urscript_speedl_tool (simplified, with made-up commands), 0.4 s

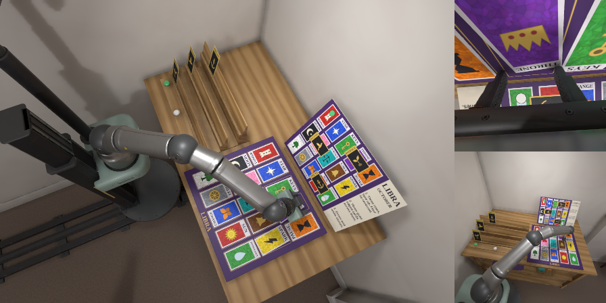R 288 1031 206, 59 76 26, -40 0 91, 66. Camera 1860, 0 92 38, 100 0 0

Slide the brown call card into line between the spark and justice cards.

speedl(in_tool([0.026, -0.005, -0.090, -0.07, 0.10, -0.07]), a=5)
rq_move(162)
